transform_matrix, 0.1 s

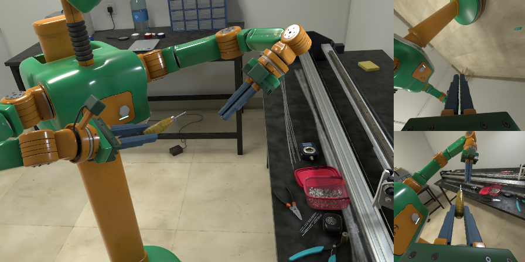R 323 2 294, -17 92 -36, 91 1 -41, 19. L 348 198 271, -29 -71 -64, 86 10 -49, 3. Camera 887 -262 661, -70 49 -52, 61 79 -9
right matrix: 0.374 0.912 -0.169 0.323 0.401 0.005 0.916 0.002 0.837 -0.410 -0.363 0.294; gripper: 0.019
left matrix: -0.413 0.865 -0.285 0.348 0.693 0.095 -0.715 0.198 -0.591 -0.493 -0.639 0.271; gripper: 0.003

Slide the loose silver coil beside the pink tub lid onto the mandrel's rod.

right matrix: 0.373 0.912 -0.168 0.323 0.401 0.004 0.916 0.002 0.837 -0.409 -0.364 0.294; gripper: 0.000
left matrix: -0.530 0.805 -0.266 0.336 0.578 0.113 -0.808 0.175 -0.620 -0.582 -0.525 0.298; gripper: 0.000
